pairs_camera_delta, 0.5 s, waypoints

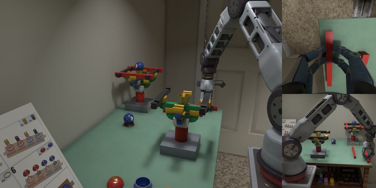R 351 61 1245, 1 95 32, -36 30 -88, 12, tips 18 -13 146, 18 15 146, -18 15 146, -18 -14 146. Base. Camera 1263, -2 -95 -32

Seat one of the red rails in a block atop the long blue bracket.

position x=-7 y=-39 z=-29 grip=-12 thumb thumb_x=+0 thumb_y=+16 thumb_z=-7 index index_x=+0 index_y=-23 index_z=-11 middle middle_x=+0 middle_y=-22 middle_z=-10 ring ring_x=+0 ring_y=+21 ring_z=-9 | base forward=+0 left=+0 turn_left=+0.0
